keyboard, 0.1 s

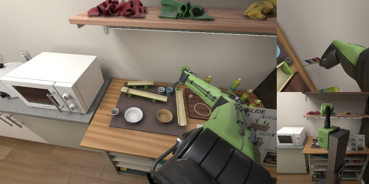R 360 531 704, 55 74 38, -14 -36 92, 0, tips 15 37 124, 16 56 125, 6 44 70, -10 41 62. Base. Head -40 45. Camera 694, 0 70 71, 100 0 0

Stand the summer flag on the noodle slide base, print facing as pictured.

> d2 f1 s2 q4 l1
